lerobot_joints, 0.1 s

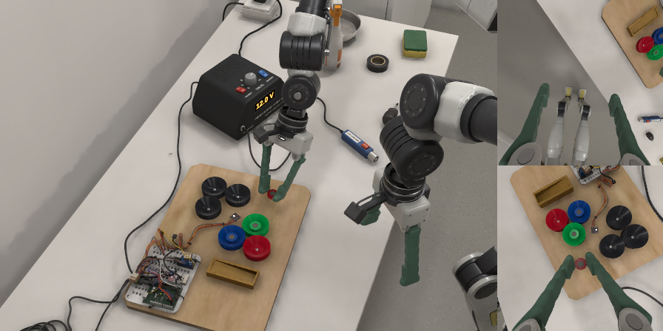R joints -45 132 38 110 -26 -13 113, 589 -328 68, 36 21 -91, 50 -87 0, 24. L joints 147 1 -114 98 -63 23 -173, 512 9 241, 0 0 -100, 0 -100 0, 124. Torso joints 409. Camera 963 550 1169, -23 -64 -73, -93 37 -3
{"right_j1.pos": -44.5, "right_j2.pos": 132.0, "right_j3.pos": 37.9, "right_j4.pos": 109.8, "right_j5.pos": -25.9, "right_j6.pos": -13.3, "right_j7.pos": 112.7, "right_grip.pos": 19, "left_j1.pos": 146.8, "left_j2.pos": 0.8, "left_j3.pos": -114.1, "left_j4.pos": 98.4, "left_j5.pos": -62.7, "left_j6.pos": 22.7, "left_j7.pos": -172.5, "left_grip.pos": 100, "t1.pos": 409.3}

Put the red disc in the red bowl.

{"right_j1.pos": -45.2, "right_j2.pos": 138.0, "right_j3.pos": 40.5, "right_j4.pos": 106.4, "right_j5.pos": -27.8, "right_j6.pos": -11.7, "right_j7.pos": 117.5, "right_grip.pos": 16, "left_j1.pos": 146.8, "left_j2.pos": 0.8, "left_j3.pos": -114.1, "left_j4.pos": 98.3, "left_j5.pos": -62.7, "left_j6.pos": 22.7, "left_j7.pos": -172.5, "left_grip.pos": 100, "t1.pos": 409.2}
